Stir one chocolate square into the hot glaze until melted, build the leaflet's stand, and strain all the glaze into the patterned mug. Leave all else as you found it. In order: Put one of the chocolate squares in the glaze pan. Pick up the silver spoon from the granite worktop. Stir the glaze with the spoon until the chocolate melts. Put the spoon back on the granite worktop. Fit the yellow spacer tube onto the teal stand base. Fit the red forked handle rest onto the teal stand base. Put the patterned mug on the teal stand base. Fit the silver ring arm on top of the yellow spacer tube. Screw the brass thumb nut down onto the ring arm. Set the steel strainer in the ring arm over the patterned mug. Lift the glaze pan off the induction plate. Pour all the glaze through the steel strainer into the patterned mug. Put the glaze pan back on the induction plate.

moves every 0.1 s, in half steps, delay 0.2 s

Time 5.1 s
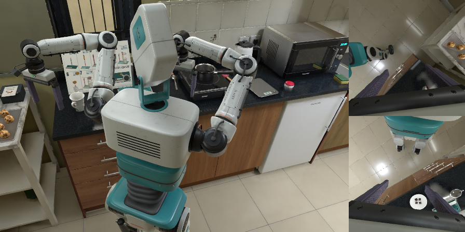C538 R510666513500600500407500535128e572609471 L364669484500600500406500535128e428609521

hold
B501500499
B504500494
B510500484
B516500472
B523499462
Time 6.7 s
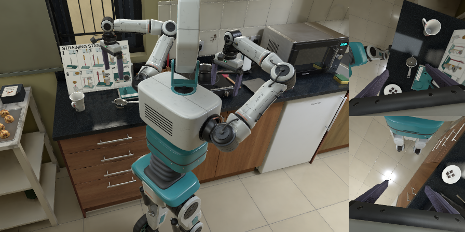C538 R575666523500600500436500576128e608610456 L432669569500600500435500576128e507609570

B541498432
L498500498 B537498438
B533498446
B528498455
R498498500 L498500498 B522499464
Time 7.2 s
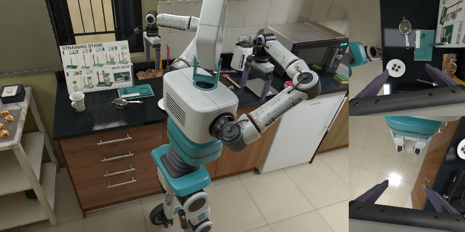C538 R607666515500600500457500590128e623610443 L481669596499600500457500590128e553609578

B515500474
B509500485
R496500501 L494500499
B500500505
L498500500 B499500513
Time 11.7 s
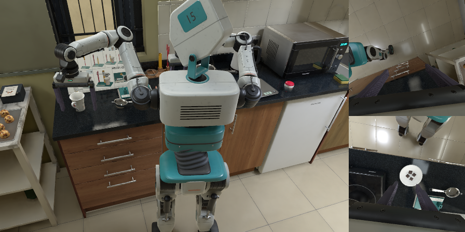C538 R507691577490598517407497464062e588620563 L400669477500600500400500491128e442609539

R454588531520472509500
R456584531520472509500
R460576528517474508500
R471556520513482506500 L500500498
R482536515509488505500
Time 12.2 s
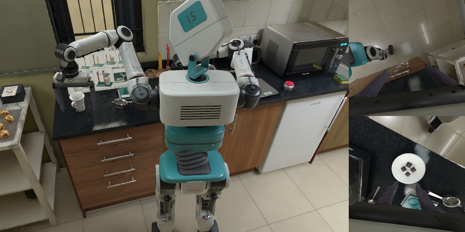C538 R495712584478593529419499442062e584630566 L400669477500600500400500491128e442609539

R491516507
R496504503502498502500
hold
hold
hold
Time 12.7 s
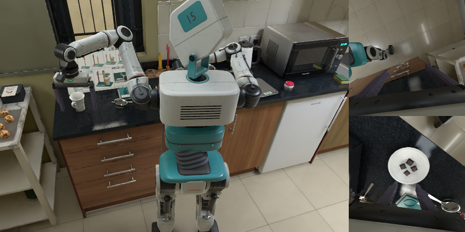C538 R492719587472591532424500435062e582636568 L400669477500600500400500491128e442609539

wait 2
R502502500500500500473
R504506499500496500500
R504514499500492500500
R504518501500490500500
R504522499500488500500
R506524499500490500500
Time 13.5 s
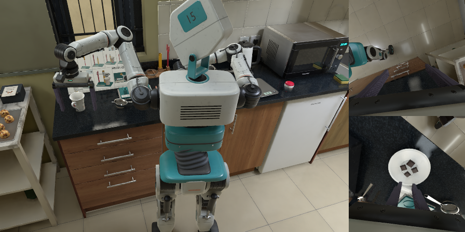C538 R492721586471591531427500432035e583637568 L400669477500600500400500491128e442609539

R506526497500494500500
R504526497
R504526497
R502524498
R500516500
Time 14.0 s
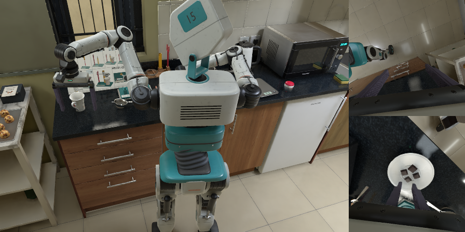C538 R494728586469591529431500428035e585640569 L400669477500600500400500491128e442609539

R500508500
R500504500
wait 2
R500504500500500500497
R500504500500500500496
hold
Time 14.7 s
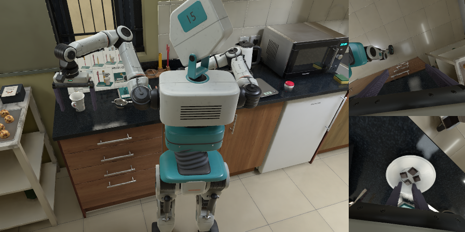C538 R494731586469590530431500428035e584642569 L400669477500600500400500491128e442609539

hold
hold
R500504498498500500497
hold
hold
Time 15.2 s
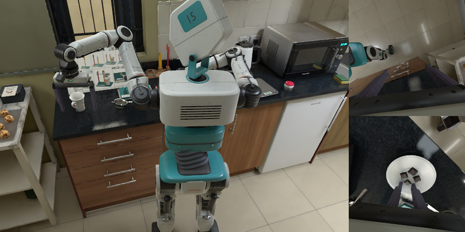C538 R494731586469590530431501428030e584642569 L400669477500600500400500491128e442609539

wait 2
R505492503500502500500
R512478510500504500500
R526458529500510500500
R543448544498516500500e538466495
R559450560498524500500e548468493
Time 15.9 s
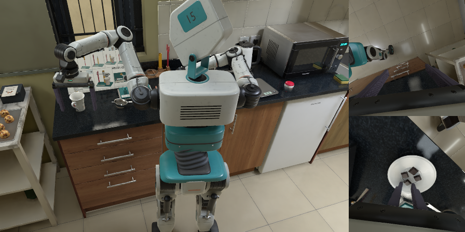C538 R495729587470590530430500429029e586641569 L400669477500600500400500491128e442609539

R569454569500528500500e549476493
R573454572500528500500e547478491
R573454574500528498500
R573454574500528498500
R573454572500528500500
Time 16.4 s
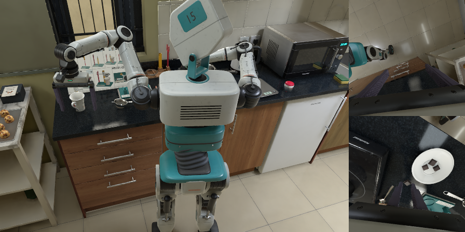C538 R511715603477591535416500446029e598633567 L400669477500600500400500491128e442609539

R575454572500530500500
R575454572500530498500
R573454572500528498500
R573456572500528500500
R573456572502526500500
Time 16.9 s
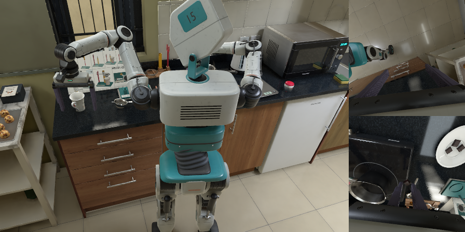C538 R534701625489591540404500473029e608629564 L400669477500600500400500491128e442609539

R573460570502526498500
R571474569502530498500
R561490562502532500500
R545504544502528500500
R528510524502520500500
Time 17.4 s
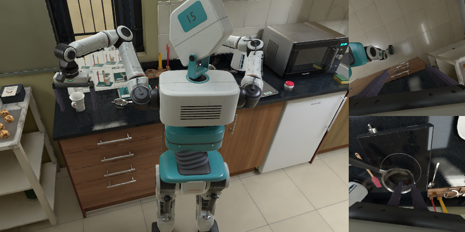C538 R554691645500591541400500500029e607629564 L400669477500600500400500491128e442609539

R512510510502510500500 L500500500
R503504504502504500500
hold
hold
hold
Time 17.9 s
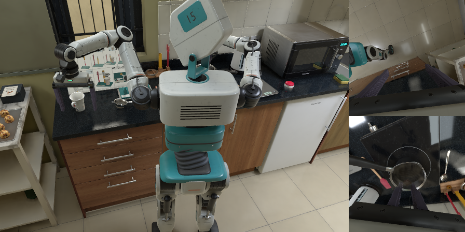C538 R559693649505591542401500513029e605631565 L400669477500600500400500491128e442609539

R500506500502500500494
R500514502e498498500
R500526502500500498500
R498534502502500498500
R498542502
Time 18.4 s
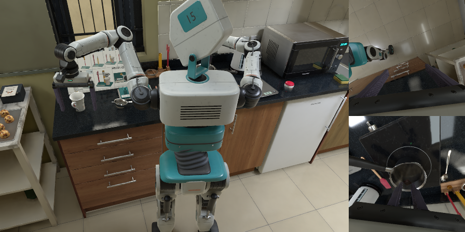C538 R559695650506590543401500513029e605630565 L400669477500600500400500491128e442609539

R502542502
R502542500500500500504
R500536500
R498530500
R500522500
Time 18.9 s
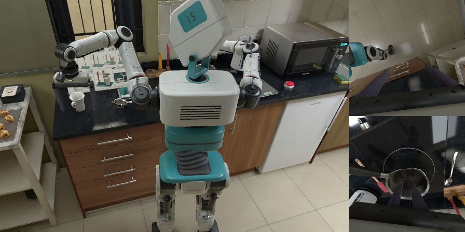C538 R559705650507590543401501513029e605635566 L400669477500600500400500491128e442609539

R500512500
R500506500500500500515
hold
hold
R500500500
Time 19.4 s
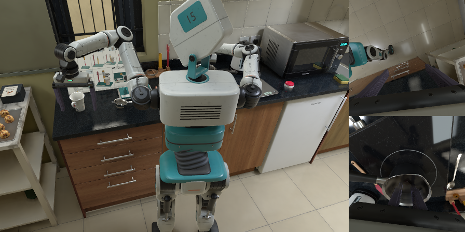C538 R559710650507590544401501513029e605637567 L400669477500600500400500491128e442609539

hold
hold
hold
hold
R500488500
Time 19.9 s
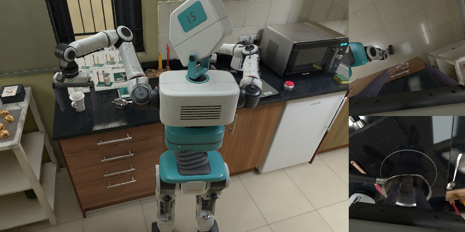C538 R559710650507590544401501513044e605637567 L400669477500600500400500491128e442609539

R500470500
R500446498
R499428492
R497416476
R495414462
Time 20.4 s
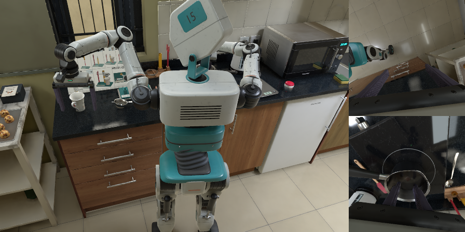C538 R559704650507590544401501513044e605634566 L400669477500600500400500491128e442609539

R493416451
R492424445
R493444454
R496466470e504472485
R498486488e499484492
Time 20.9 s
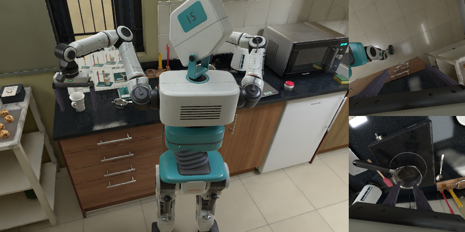C538 R557681639507590544401501513044e610622561 L400669477500600500400500491128e442609539

hold
R498500500
hold
R500500500
hold
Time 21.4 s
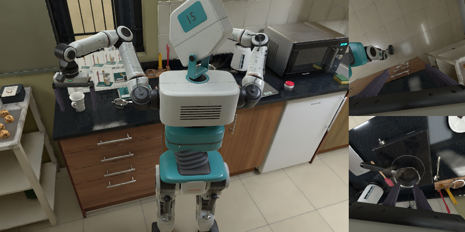C538 R556677635507590544401501513044e610619559 L400669477500600500400500491128e442609539

R502500500 L500500502 B500500502
R502500500 B501500507
B501500514
B501500521
R498500500 L500500498 B502500528
B503500535
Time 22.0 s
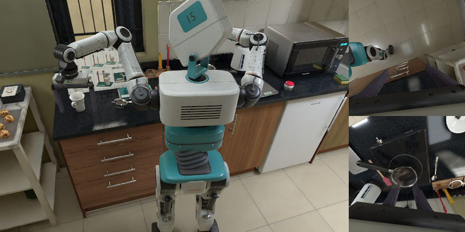C538 R550677637505590544400501509044e607619562 L400669473500600500401500487128e440609536

R498500500 B504500541
R498500500 B504500547
L500502498 B504500552
B504500558
B505501563
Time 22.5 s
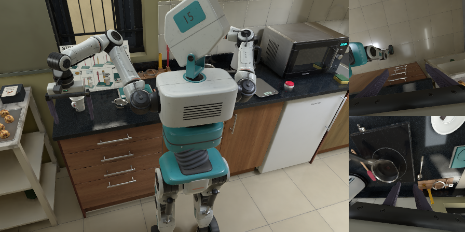C538 R526677639499590544400501495044e595619573 L402669456500600500404500473128e432609526

R498500500 B506501568
B506500571
B506500575
L502498498 B506500577
B506501580
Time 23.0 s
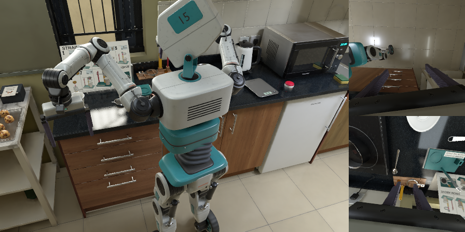C538 R484677636488590542405501470044e568619588 L410669426500600500414500450128e422609503

B506501581
B507501582
B507500583
R500500500 B507500583
B506500581
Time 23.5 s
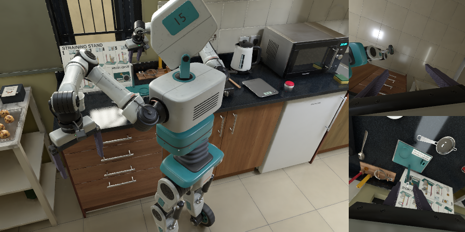C538 R436677617475590536419501442044e531619597 L430669394500600500433500426128e418609471

B506501580
B506501578
B506500575
B506500572
B506500568
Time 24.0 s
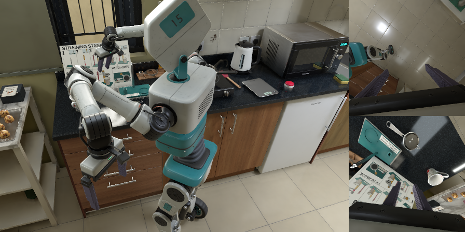C538 R396677584466590527440501420044e493619595 L459669371500600500459500409128e424609440

B505500563
B505501559
L500500500 B504501554
R500500502 B504500548
L498500500 B503500542
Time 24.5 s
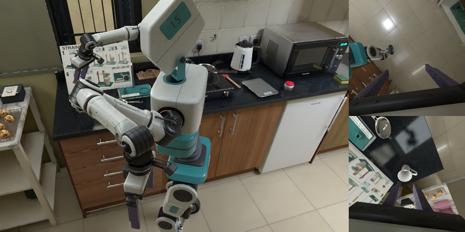C538 R371677548460590517464501407044e458619582 L488669359500600500485500401128e438609414

B503500535
B502500528
B502500522
R502500502 B501500515
L498500502 B501500508
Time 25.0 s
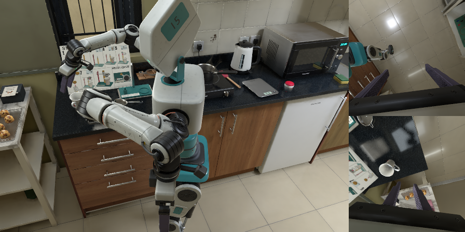C538 R363677529458590512476501403044e445619574 L503669356500600500497500400128e446609404

R500500502
hold
hold
hold
R512504510496510501491
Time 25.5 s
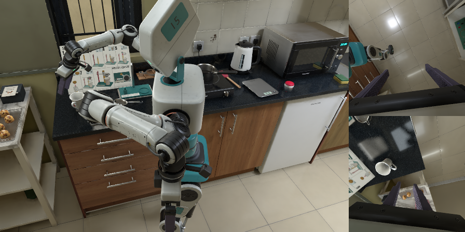C538 R362677527457590511477501403044e444619573 L504669356500600500499500400128e447609403

R528508524492522501500
R548514541484540500500
R569522555478554501500
R580526565476562499500
R583526569474566500500
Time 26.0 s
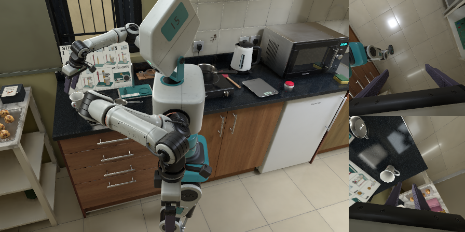C538 R370679533459590512456492411034e447618579 L504669356500600500499500400128e447609403

R582526567472568500500e557510573
R584526567472568500500
R585526569474568500500
R585528569473568498500
R582528567473570498500
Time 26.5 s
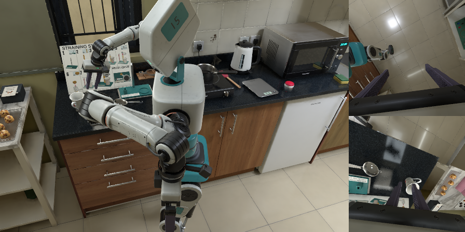C538 R393686552465593512413473458035e462621600 L504669356500600500499500400128e447609403

R582526567476570499500
R583526569480570499500
R583528569482570499500
R583526569482570499500
R585526569484570498500
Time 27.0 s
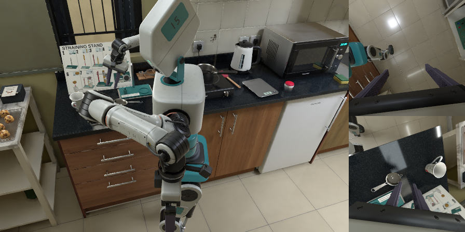C538 R416694570472596511408470526035e483634617 L504669356500600500499500400128e447609403

R585526571486572498500
R583526569484572498500
R583526569484572498500e590598495
R585526569486570498500e590588483
R582526567486570498500e600562475
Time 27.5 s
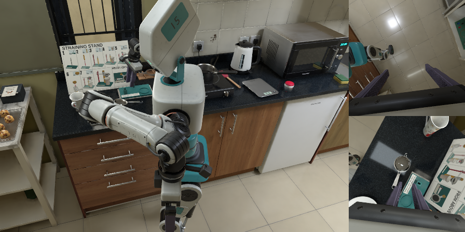C538 R442702591480598510452482586035e514662623 L504669356500600500499500400128e447609403

R585526569486572498500e602536467
R585526571488572498500e606514462
R583526571492572497500e601494459
R583526571493572497500e595478456
R583524569493572497500e586464455
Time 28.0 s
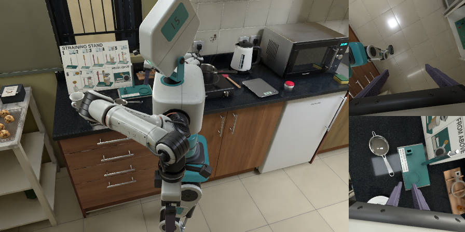C538 R462708607486599507510494599035e537673615 L504669356500600500499500400128e447609403

R585524569495572497500e578456454
R583524569496572499500e562468455
R583526569496572499500
R582526567493570497500e538478466
R580524563493568497500e532480471
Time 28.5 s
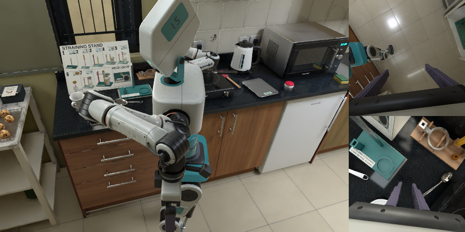C538 R486715626493599508571499570035e560665603 L504669356500600500499500400128e447609403

R573522558496564499500
R555518543498548498500
R536510527500530498500
R518504514500514498500
R505502503
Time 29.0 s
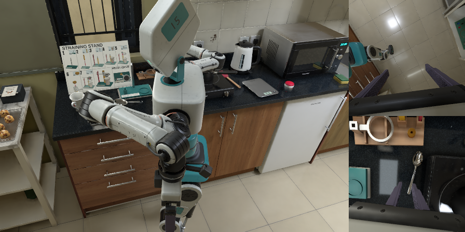C538 R505721641499600505598500519035e567661595 L504669356500600500499500400128e447609403

hold
hold
hold
R502508502500502500491
R507518503
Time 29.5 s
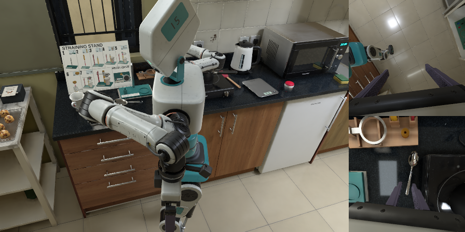C538 R506721642499600505598500518035e567661595 L504669356500600500499500400128e447609403

R509532507
R511542506502502502500e503518492
R507542503e503520492
R502536502e503514493
R502524500500500500500e498506500
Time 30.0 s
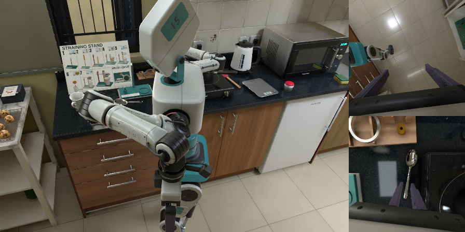C538 R508730643499600505599500516026e568664594 L504669356500600500499500400128e447609403

R500514500e496504503
hold
hold
R500500500500500500475
hold
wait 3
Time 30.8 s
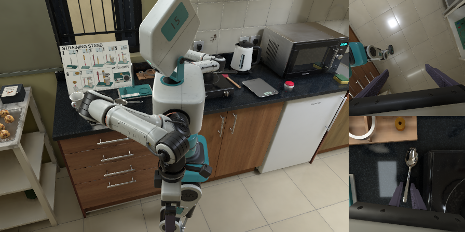C538 R508734643499600505599500516026e568665594 L504669356500600500499500400128e447609403

hold
hold
hold
R500488500
R500472498498500498500
R502446498493496495500
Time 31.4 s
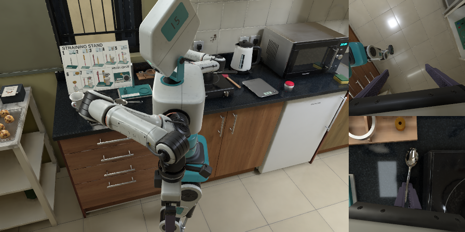C538 R508734643499600505599500516009e568665594 L504669356500600500499500400128e447609403

R508424497489492492500
R521412493480486487500e478434531
R535408491473482482500e472406530
R551412489469484482500e476392516
R565420489472486486500e480392499
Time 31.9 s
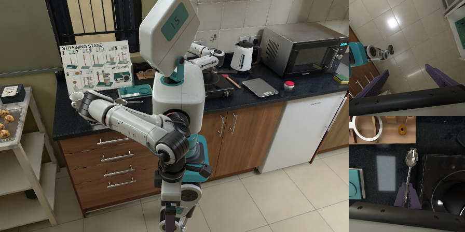C538 R511715642507600493597495524009e564650600 L504669356500600500499500400128e447609403

R575426489474486488500e482400486
R581428490476486489500e479408483
R583430490474486488500e470412486
R585432490472486486500e456418492
R585432490472486486500e450428493
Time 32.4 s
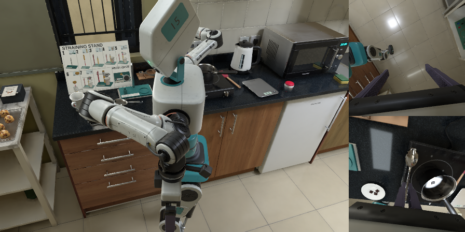C538 R528696639520594472592491538009e559628598 L504669356500600500499500400128e447609403

R585430490474486488500e447436496
R586430492474486488500e443446500
R586434492474486488500e443460508
R582450492470484486500e442480520
R574466493465482485500e446498530
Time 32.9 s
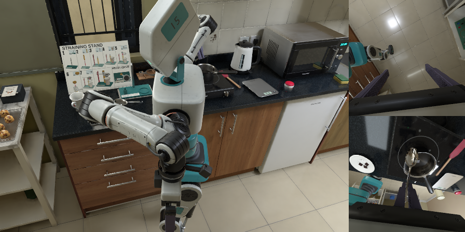C538 R554675636537579451585493553009e543607597 L504669356500600500499500400128e447609403

R552486495470484486500e454506531
R530502496478488491500e463506524
R514504498489494495500
hold
hold
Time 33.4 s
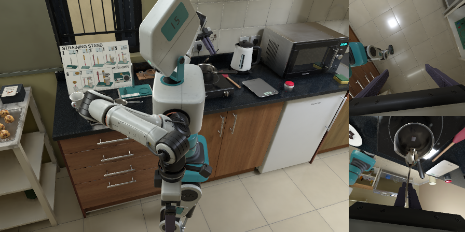C538 R568669634550561439577500563009e533607603 L504669356500600500499500400128e447609403

hold
hold
R498508502
R498518502500500502500e489504508
R499532504e482506513
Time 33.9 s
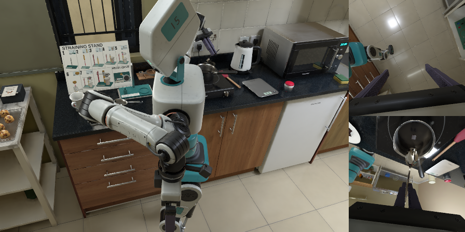C538 R569669634551560439577500564009e532608603 L504669356500600500499500400128e447609403

R499542506500498502500e480510515
R501544504500498502500e482510515
R500544502e490514514
R500544502500500502500e498516512
R500544500
